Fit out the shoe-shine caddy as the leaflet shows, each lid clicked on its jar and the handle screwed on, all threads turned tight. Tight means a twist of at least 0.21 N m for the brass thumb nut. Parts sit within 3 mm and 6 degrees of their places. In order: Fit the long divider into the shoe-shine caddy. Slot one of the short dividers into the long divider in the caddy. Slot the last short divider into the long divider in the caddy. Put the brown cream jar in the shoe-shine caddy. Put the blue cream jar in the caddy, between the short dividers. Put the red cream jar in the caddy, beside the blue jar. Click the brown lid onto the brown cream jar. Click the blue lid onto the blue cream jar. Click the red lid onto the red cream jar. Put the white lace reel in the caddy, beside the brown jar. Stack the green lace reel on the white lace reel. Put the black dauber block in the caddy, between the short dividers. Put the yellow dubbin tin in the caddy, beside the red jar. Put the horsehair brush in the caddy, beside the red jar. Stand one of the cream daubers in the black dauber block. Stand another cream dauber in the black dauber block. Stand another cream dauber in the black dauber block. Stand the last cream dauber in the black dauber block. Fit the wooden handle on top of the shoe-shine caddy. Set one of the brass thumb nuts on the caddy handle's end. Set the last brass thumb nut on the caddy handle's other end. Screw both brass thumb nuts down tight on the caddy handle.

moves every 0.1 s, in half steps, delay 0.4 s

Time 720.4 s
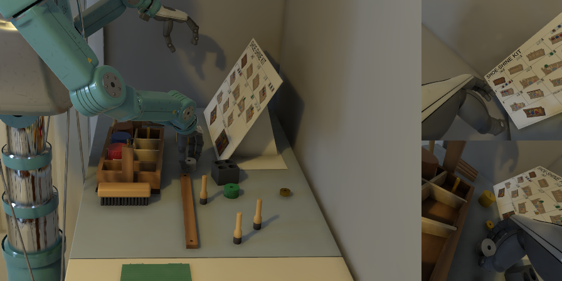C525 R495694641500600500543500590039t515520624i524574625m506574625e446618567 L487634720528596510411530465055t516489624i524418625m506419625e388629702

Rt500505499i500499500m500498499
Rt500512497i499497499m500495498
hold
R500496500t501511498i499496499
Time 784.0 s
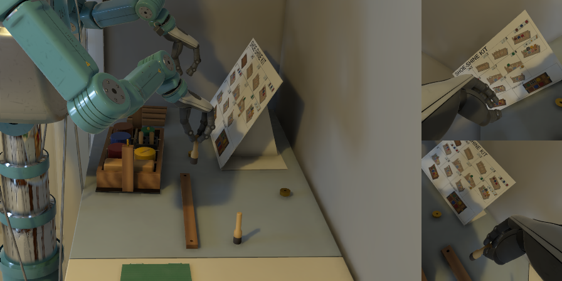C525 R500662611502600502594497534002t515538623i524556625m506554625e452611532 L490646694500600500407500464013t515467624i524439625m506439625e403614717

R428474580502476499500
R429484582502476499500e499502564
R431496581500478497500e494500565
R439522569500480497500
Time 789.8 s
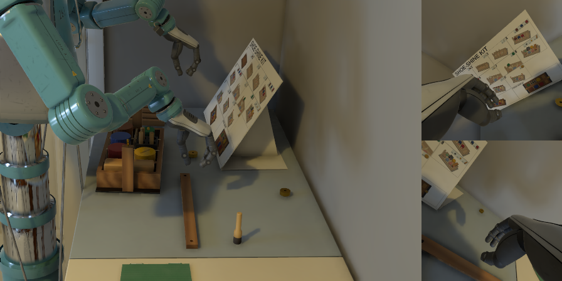C525 R501670590503600502600497491021t515529625i524565625m506565626e445615525 L490647694500600500407500464013t515467624i524439625m506439625e403614717

R558506408497536502500
R556506415497534502500
R542506433498526501500
R528506454500518500500
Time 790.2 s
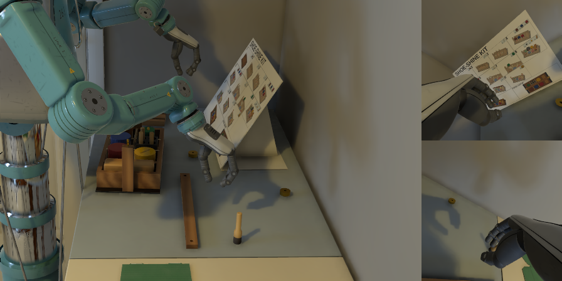C525 R512670572502600501594499467021t515529625i524565625m506565626e446612520 L490646694500600500407500464013t515467624i524439625m506439625e403614717

R515502476
R505500494499502498500
hold
hold
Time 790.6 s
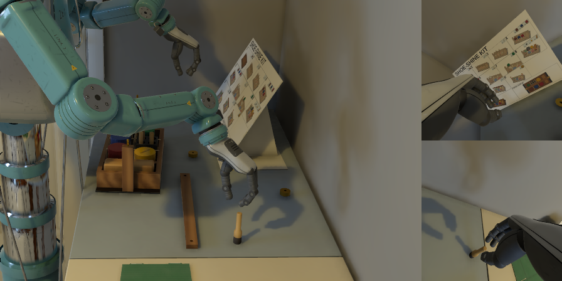C525 R524672553499600500583501444021t515529625i524565625m506565626e448610520 L490647694500600500407500464013t515467624i524439625m506439625e403614717

hold
hold
R500520500
R500538500
R500544500
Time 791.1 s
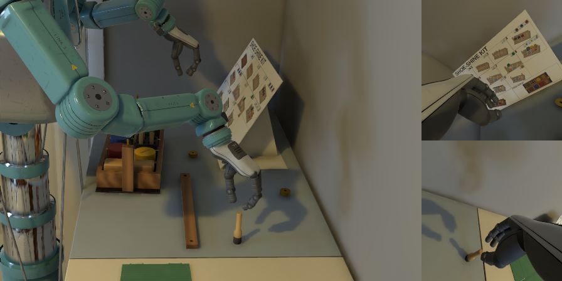C525 R525672551500600500582500442021t515529625i524565625m506565626e449609520 L490647694500600500407500464013t515467624i524439625m506439625e403614717

R500536500
R500520500e504500505
R498506501
hold
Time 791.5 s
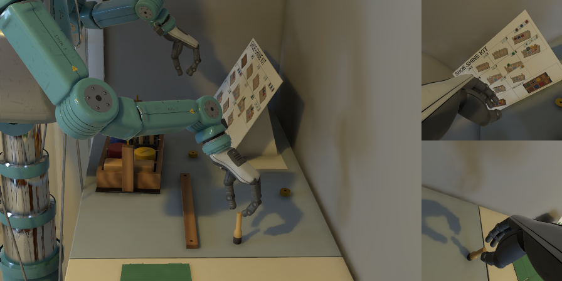C525 R525677551500600500582500442021t515529625i524565625m506565626e448610522 L490647694500600500407500464013t515467624i524439625m506439625e403614717

R500500500t500504500i500497500m500497500
Rt500507500i500495500m500494500
Ri500495500
Rt500506500i500494500m500494500
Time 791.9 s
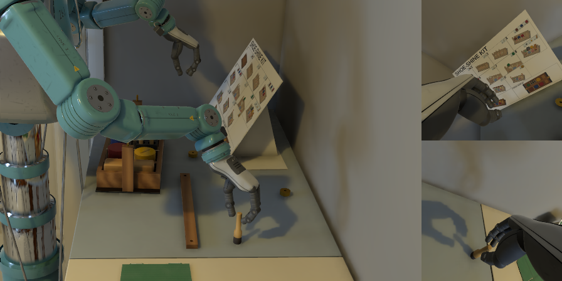C525 R525681551500600500582500442021t515529625i524565625m506565626e449611523 L490647694500600500407500464013t515467624i524439625m506439625e403614717

Rt500505500i500494500m500494500
Rt500505500i500494500m500494500
Rt500502499i500498499m500499499
Rt501508497i499497498m500498498
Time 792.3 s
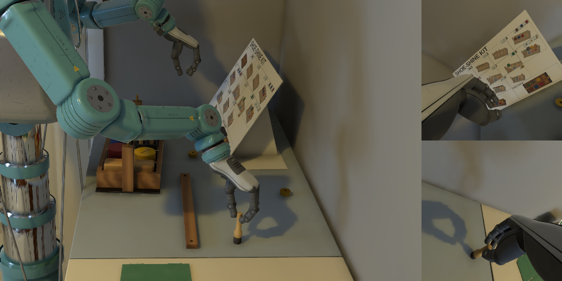C525 R525681551500600500582500442010t515535625i524560626m506559626e449611523 L490646694500600500407500464013t515467624i524439625m506439625e403614717

Rt502513495i499496498m499496497
Rt502514495i498494498m499494497
R498498501
R494480509500496500500i498492497
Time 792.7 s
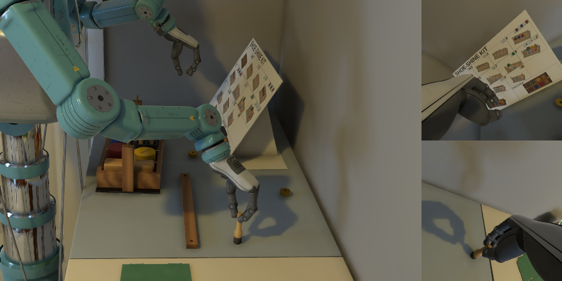C525 R525681551500600500582500442005t515536625i524556626m507556626e449611523 L490646694500600500407500464013t515467624i524439625m506439625e403614717

R487464523500492500500i498491497
R472462552500480500500t501511496
R457470578500470500500
R448474593502464499500
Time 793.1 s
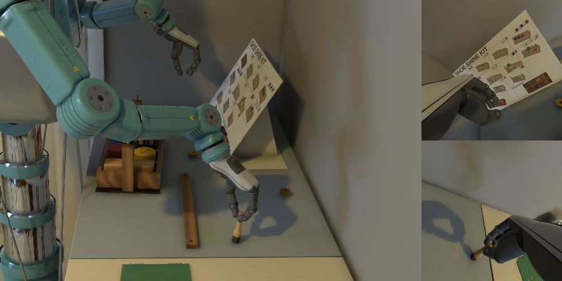C525 R525681552500600500582500442001t515539624i524557626m506555625e449611523 L490647694500600500407500464013t515467624i524439625m506439625e403614717

R447476596502462499500e498504504
R447476596500462500500
R448476597500462500500
R447476598503462500500
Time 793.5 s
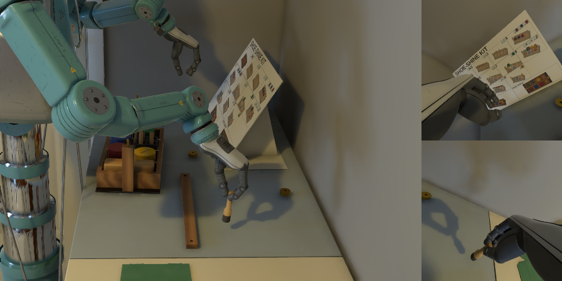C525 R520674562501600500589499454001t515539624i524557626m506554625e447611521 L490646694500600500407500464013t515467624i524439625m506439625e403614717

R446476597503462500500
R446476597502462499500e511504532
R447474596500462497500e515502536
R447474596502462499500e513502540
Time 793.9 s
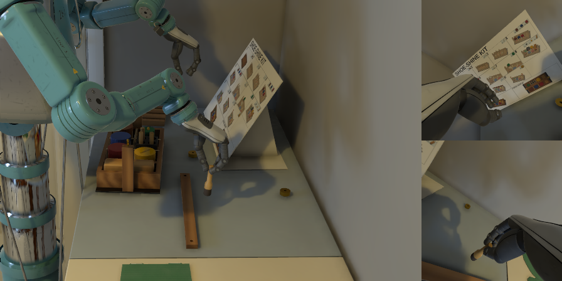C525 R507668585502600501599498484001t515539624i524557626m506554625e446613523 L490647694500600500407500464013t515467624i524439625m506439625e403614717

R447476596500464500500e512502546
R447476596502464499500e514500552
R447476596502462499500
R447474596502462499500
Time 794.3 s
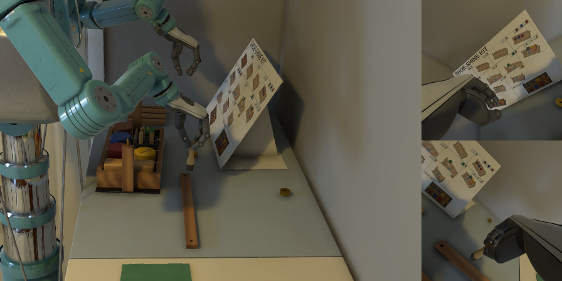C525 R495662606503600502599497512001t515539624i524557626m506554625e448614530 L490647694500600500407500464013t515467624i524439625m506439625e403614717

R448476597499462498500
R448478597499462498500
R449484594500462497500e511490564
R455512580502468499500e503494553
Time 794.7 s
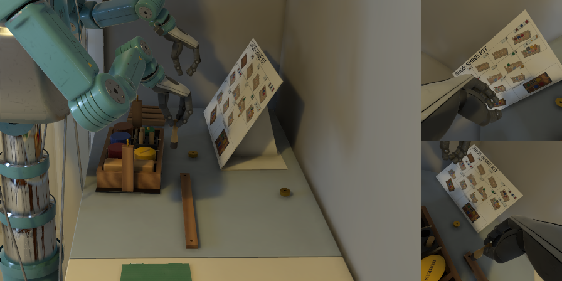C525 R484657627503600503592496539001t515539624i524557626m506554625e451614541 L490647694500600500407500464013t515467624i524439625m506439625e403614717

R464540562502476499500e490502540
R478552537502486499500t500510496i498490496m501497498
R489548516502494499500
R496530505501498502500
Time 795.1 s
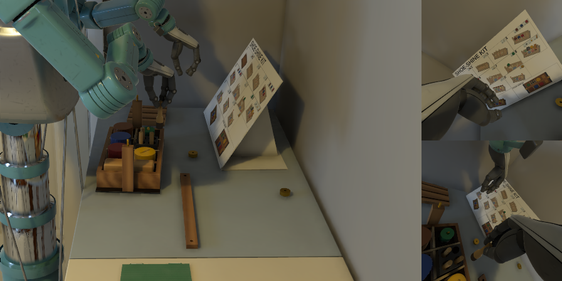C525 R473654647504600503578495563001t515539624i524557626m506554625e453613555 L490647694500600500407500464013t515467624i524439625m506439625e403614717

hold
hold
hold
R500506497502500496500
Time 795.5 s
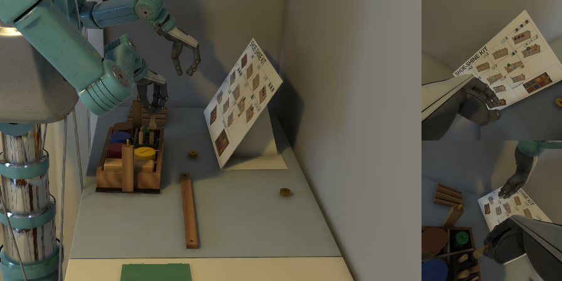C525 R469663654504600504571494570001t514539624i524556625m507555624e450614561 L490646694500600500407500464013t515467624i524439625m506439625e403614717

R500512497502500493500
R499512498
R499512498t502511497m499496499
R500510500
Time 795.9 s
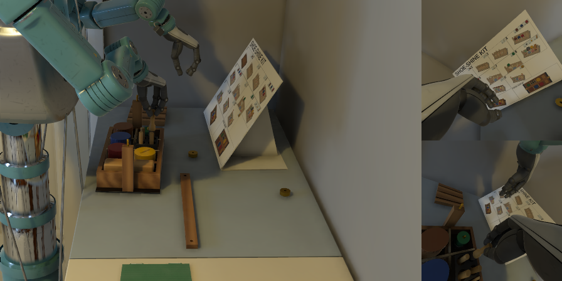C525 R469664654504600504571495570001t514539624i524556625m507555624e450615562 L490646694500600500407500464013t515467624i524439625m506439625e403614717

R500510500
Rt503512496i498494498m500495497
hold
hold
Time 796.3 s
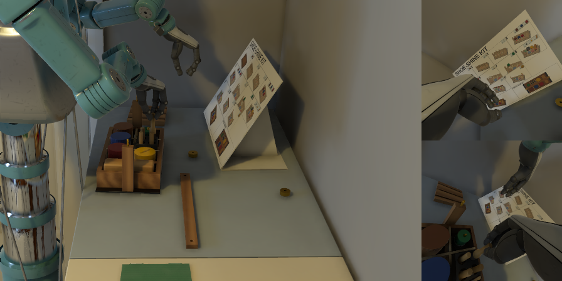C525 R469667654507600505571492570001t514539624i524556625m506555625e449616561 L490647694500600500407500464013t515467624i524439625m506439625e403614717

R500520500
R500540500
R500548500501500502500
R500542500t501509497i499495498m500496498
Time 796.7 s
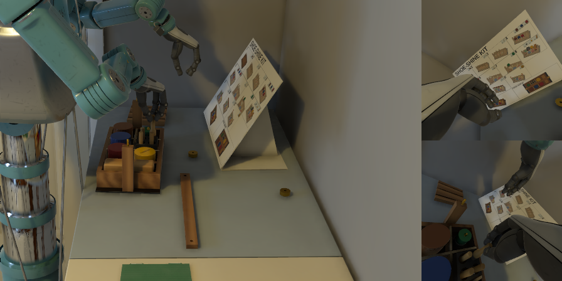C525 R469667654507600505571492570001t514539624i524556626m506555625e448616561 L490646694500600500407500464013t515467624i524439625m506439625e403614717

R501526502t500503499i500498499m500499499
Rt500499500i500501500m500501500
Rt500498500m500501500
Rt500498500i499502500m500502500
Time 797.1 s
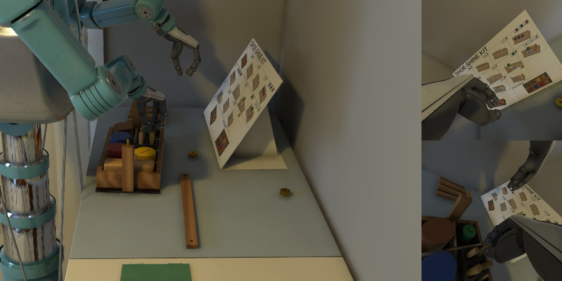C525 R469674654506600505571492570001t515539624i524557626m506555624e446618562 L490647694500600500407500464013t515467624i524439625m506439625e403614717

Rt500498500i499502500m500503500
Rt500497500i500503500m500504500
hold
Ri500501500
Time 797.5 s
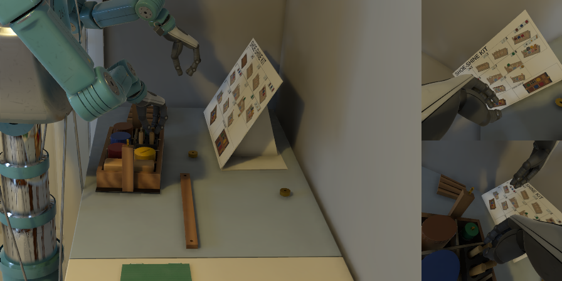C525 R469677654506600505571492570005t514537624i525558626m506556625e445618562 L490646694500600500407500464013t515467624i524439625m506439625e403614717

Rt501499500
Rt501499500
Rm500501501
hold
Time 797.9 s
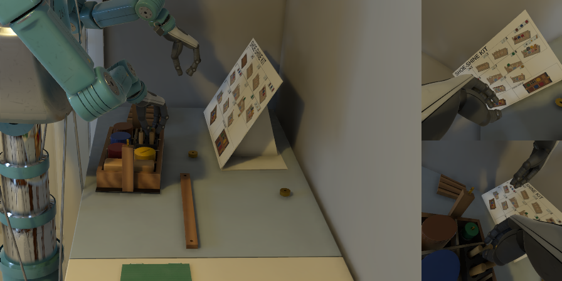C525 R469677654506600505571492570012t514534624i524561626m506560625e445618562 L490647694500600500407500464013t515467624i524439625m506439625e403614717

hold
R500478497t500494500i500505500m500506500e514492495 L498500511502500493500
R502456493t500489501i500510500m500511500 L497500522505500486500
R511452474498508501500t500490500 L494502535508500481500
R521464449500516503500 L491502544510500477500
R530486427500522503500 L491500544511500474500
R536508412500526503500e500504434 L493500540509500476500
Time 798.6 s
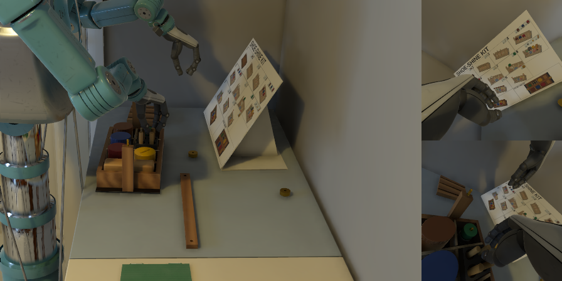C525 R469674654506600506571492570019t515530624i524564626m506564625e446618562 L490647695503600501407503464013t515467624i524439625m506439625e402614718

R537522407498526504500e497502434 L494500532507502482500
R540524407498526504500e491500436 L497500522506502488500
R538526408498528504500e487500440 L498500511
R538524408498528501500e486498443
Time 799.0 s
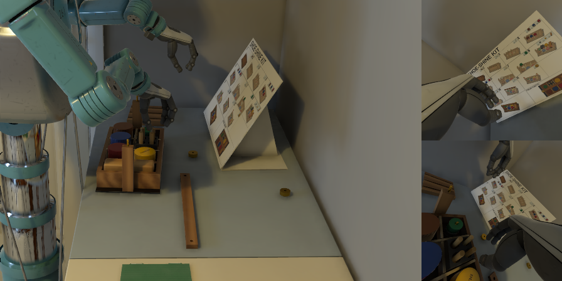C525 R474669642505600505580493560034t515522624i524571626m506572626e448617553 L489647704520598508409521464013t515467624i524439625m506439625e391611721

R538528408497528502500e486498445
R538530408497526502500e487496450
R535536411500526503500e486496455
R535540413500526503500 L500500500
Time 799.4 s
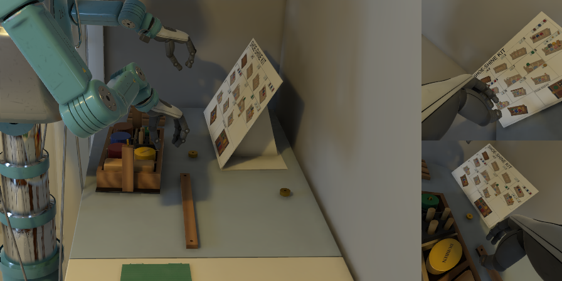C525 R482674622503600503590496543034t515522624i524571626m506572626e447617539 L488646708527596511411529466013t515467624i524439625m506439625e385609722

R534540416497524502500
R532538423497522502500
R527530439498518501500
R517522457500514500500
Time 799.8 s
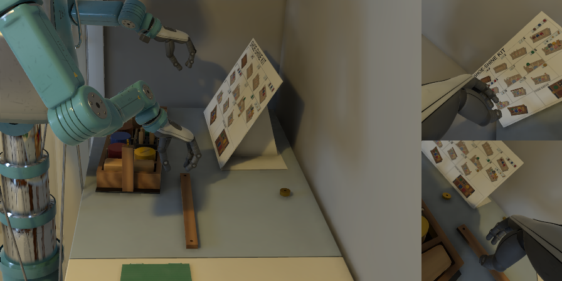C525 R490681602501600502597498524034t515522624i524571626m506572626e444616528 L488646708527596511411529466013t515467624i524439625m506439625e385609722

R509510478
hold
hold
hold
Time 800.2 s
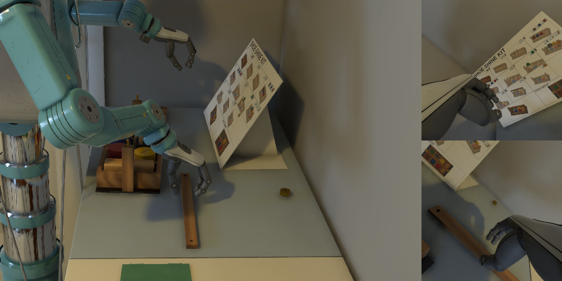C525 R495688588500600500599500511034t515522624i524571626m506572626e441616522 L488647708527596511411529466013t515467624i524439625m506439625e385609722

hold
hold
R500500503
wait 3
R500516500
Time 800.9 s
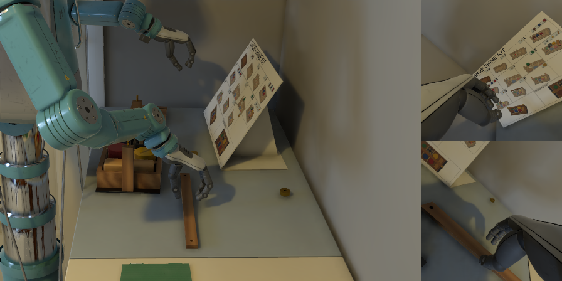C525 R496689585500600501600500508034t515522624i524571626m506572626e440616521 L488647708527596511411529466013t515467624i524439625m506439625e385609722

R500532500498500501500e503504513
R500536500
R502530499
R499518498
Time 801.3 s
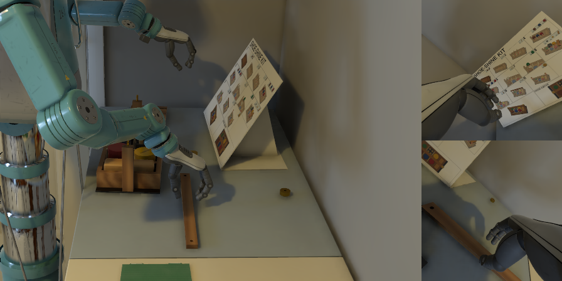C525 R497689586500600501600500508034t515522624i524571626m506572626e440616522 L488647708527596511411529466013t515467624i524439625m506439625e385609722

hold
R500500500
hold
Rt500503501i500495500m500497500
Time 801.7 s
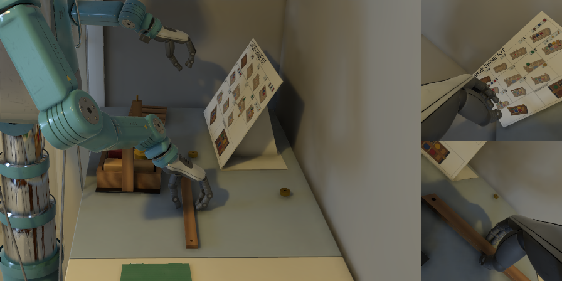C525 R496696586499600500600501508034t515522624i524571626m506572626e440617525 L488647708527596511411529466013t515467624i524439625m506439625e385609722

Rt500505501i500493500m500495500
Rt500505500i500493500m500495500
Rt500507500i500493500m500495500
Rt500506500i500498500m500495500
Rt500501500i499498499m500495500
Rt500507498i499493498m500497499
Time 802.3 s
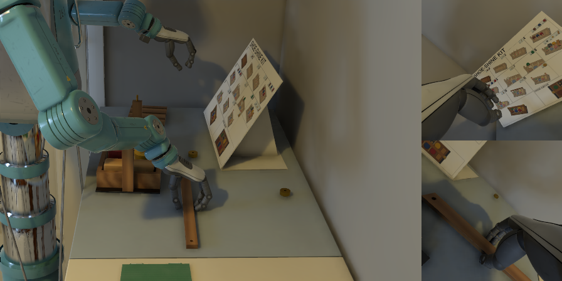C525 R496696586500600500600500508031t515523625i524569626m506570626e440618525 L488647708527596511411529466013t515467624i524439625m506439625e385609722

Rt501517495i498488497m500493497
Rt503527491i498485496m500490495
Rt503529489i498484495m499489495
R501496502m499488495
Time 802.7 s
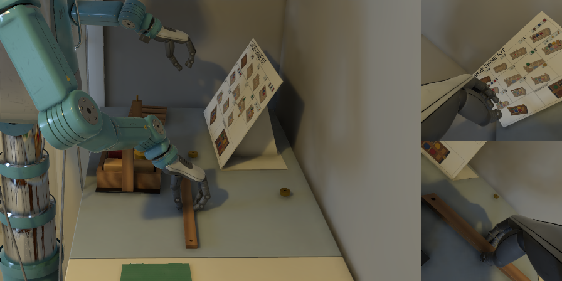C525 R496696586500600500600500508023t515526625i524565626m506564626e440618525 L488647708527596511411529466013t515467624i524439625m506439625e385609722

R502476506500496500500
R507454512499490498500
R515444529500478500500
R518442544500468500500
R520442550500464500500e544468502
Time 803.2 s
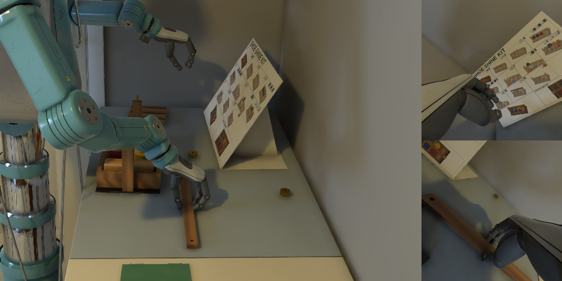C525 R496696586500600500600500508020t515528625i525563626m506564625e440618525 L488647708527596511411529466013t515467624i524439625m506439625e385609722

R519444551500462500500e548466504
R516442548500462500500
R514442547501462502500
R512442546501462502500
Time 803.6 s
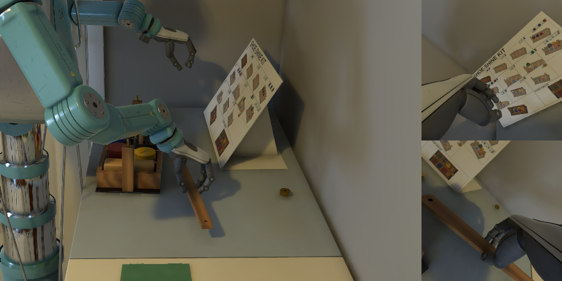C525 R499685591500600500597500522020t515528625i525563626m506564625e444614523 L488647708527596511411529466013t515467624i524439625m506439625e385609722

R512442546501460502500
R508444544500462500500
R507444542500462500500
R506442541501462502500
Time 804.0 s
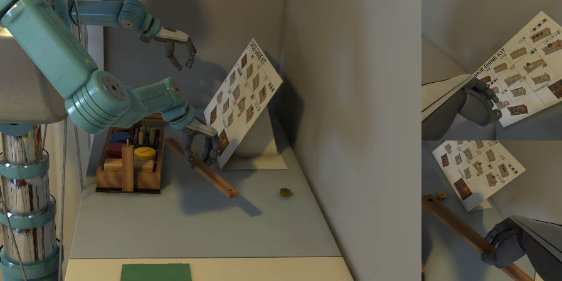C525 R503673602500600499587500549020t515528624i525563626m506564625e454607524 L488647708527596511411529466013t515467624i524439625m506439625e385610722

R505442539501462502500e538450516
R501442537500462500500e535450519
R499444536500462500500
R497444535500462500500
